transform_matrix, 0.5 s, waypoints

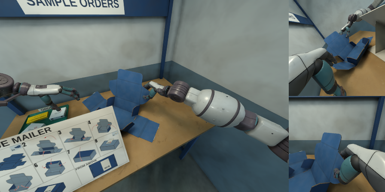R 728 30 144, 8 60 -79, 94 22 26, 14, tips 24 51 147, 29 91 154, 6 79 151. L 625 496 154, 17 -22 -96, -56 78 -28, 100, tips 22 2 154, 29 -118 155, 5 -118 154. Base. Head 3 40. Camera 226 4 566, 76 4 -64, 5 -100 0
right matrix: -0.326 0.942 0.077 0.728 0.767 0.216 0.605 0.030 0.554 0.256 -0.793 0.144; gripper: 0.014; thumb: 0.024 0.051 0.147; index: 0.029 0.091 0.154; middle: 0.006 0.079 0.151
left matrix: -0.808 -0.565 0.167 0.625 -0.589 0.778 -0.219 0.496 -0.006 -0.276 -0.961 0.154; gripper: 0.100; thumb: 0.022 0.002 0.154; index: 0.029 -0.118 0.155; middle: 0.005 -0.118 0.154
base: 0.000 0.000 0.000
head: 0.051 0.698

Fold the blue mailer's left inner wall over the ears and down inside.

right matrix: -0.374 0.898 0.233 0.681 0.856 0.237 0.461 0.045 0.358 0.371 -0.857 0.144; gripper: 0.047; thumb: 0.021 0.024 0.153; index: 0.030 0.087 0.154; middle: 0.005 0.089 0.154
left matrix: -0.808 -0.565 0.167 0.625 -0.589 0.778 -0.219 0.496 -0.006 -0.275 -0.961 0.154; middle: 0.006 -0.119 0.155
